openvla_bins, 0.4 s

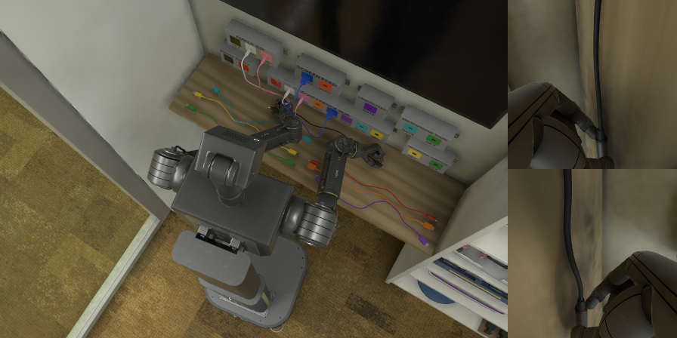R 461 -25 1710, 61 70 37, 69 -70 20, 11, tips 12 23 104, 13 56 105, 5 37 63, -8 34 55, -18 33 50. L 86 -237 1815, -63 -15 76, -51 82 -26, 11, tips 13 -23 104, 13 -56 105, 5 -36 62, -8 -34 56, -18 -33 50. Base. Camera 2504, -7 -34 -94

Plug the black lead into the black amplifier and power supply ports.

128 129 130 128 128 128 0 128 132 128 129 122 128 128 128 128 128 128 128 128 128 128 128 129 129 129 127 127 12 128 125 128 128 133 128 128 128 128 128 128 128 128 128 128 128 128 128
